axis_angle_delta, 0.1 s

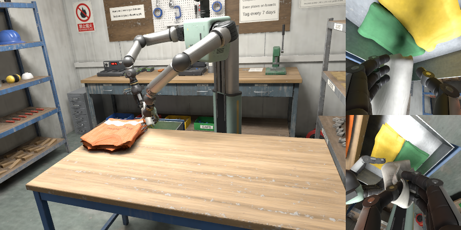R 478 -228 905, -13 21 -97, -20 -96 -18, 4, tips 0 -7 143, 23 5 144, 0 14 148, -23 9 146. L 472 -134 803, -13 -53 -83, 99 -8 -10, 52, tips 0 35 145, 23 -35 147, 0 -35 146, -23 -35 147. Base. Camera 1150 1486 1449, -45 -83 -33, -87 50 -8

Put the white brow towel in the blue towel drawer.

right position: 0.0 0.0 0.0; rotation: 0.49 0.41 0.77 0.1; gripper: 0.0; thumb: 0.0 0.6 -0.2; index: 0.0 0.0 0.1; middle: 0.0 -0.8 -0.3; ring: 0.0 -0.3 -0.1
left position: 0.0 -0.1 -0.1; rotation: 0.01 -0.92 0.39 0.1; gripper: 4.7; thumb: 0.0 -0.3 0.0; index: 0.0 0.4 0.0; middle: 0.0 0.3 0.0; ring: 0.0 0.4 0.0
base: 0.0 0.0 0.0
